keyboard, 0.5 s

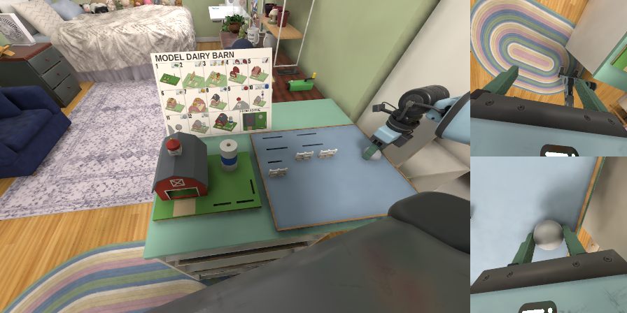R 487 451 395, 0 100 0, 89 0 46, 52. L -464 272 66, 0 100 0, 95 0 31, 110. Base. Head -18 50. Camera 477, 0 77 64, 100 0 0

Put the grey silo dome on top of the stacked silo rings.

R> a31 r29 s3 q3 x10
